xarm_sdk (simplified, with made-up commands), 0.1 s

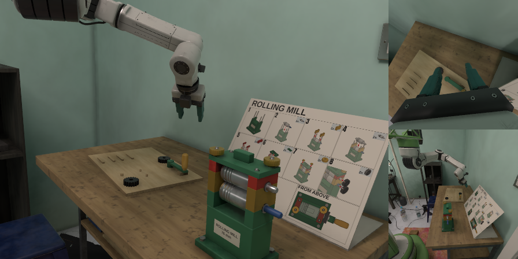R 833 -158 197, 60 1 -80, -7 -99 -7, 57. Base. Camera -203 -350 393, 96 17 -23, 18 -98 4
arm.set_servo_cartesian([833.4, -157.7, 196.5, -175.0, -36.3, -7.2])
arm.set_gripper_position(515)
base.move(0.0, 0.0, 0.0)

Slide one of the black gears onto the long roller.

arm.set_servo_cartesian([858.2, -112.8, 161.8, -177.3, -41.1, 0.1])
